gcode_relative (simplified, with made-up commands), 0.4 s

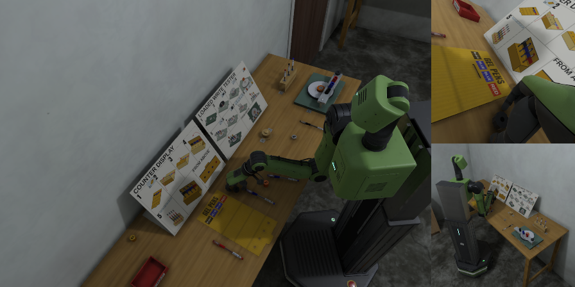R 477 -151 17, 0 0 -100, 100 1 0, 29, tips 15 16 124, 16 77 125, 6 43 75, -10 40 67. Base. Camera 455 527 1294, 7 -60 -80, -99 4 -11

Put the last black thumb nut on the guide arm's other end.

G91 G1 X0.0 Y0.0 Z0.0 A0.0 B0.0 C0.0 S18.5
M100 (thumb) 0.0 6.6 0.0
M100 (index) 0.2 -5.9 -0.2
